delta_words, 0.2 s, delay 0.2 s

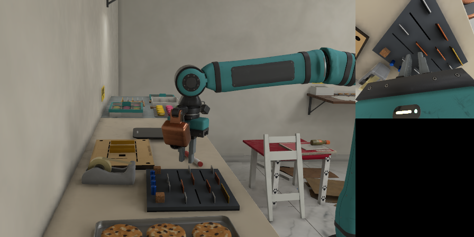R 35 323 995, -1 100 1, 92 1 -40, 18. Base. Camera 404, 1 20 98, 100 -3 0

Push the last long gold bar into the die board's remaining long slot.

R right 77 down 1 near 83 ccw 21 B500500500
